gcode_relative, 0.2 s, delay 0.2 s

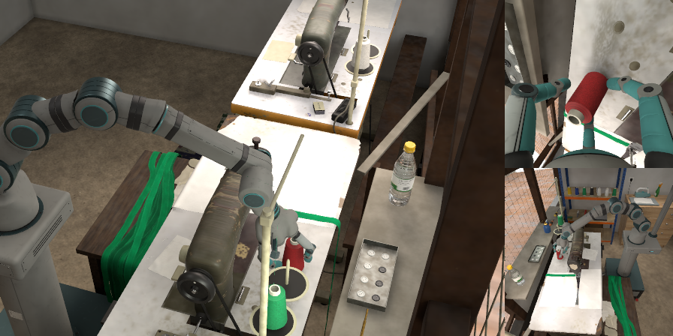R 191 -755 67, 19 -33 -93, 28 92 -27, 76, tips 0 -48 179, 41 24 179, -41 24 179. Camera -1024 -1015 1454, 72 22 -66, 31 -95 1

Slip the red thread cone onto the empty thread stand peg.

G91 G1 X0.0 Y-0.2 Z-0.4 A0.0 B0.0 C0.0 S65.7
M100 (thumb) 0.0 1.9 0.0
M100 (index) -1.2 -0.7 0.0
M100 (middle) 1.2 -0.7 0.0
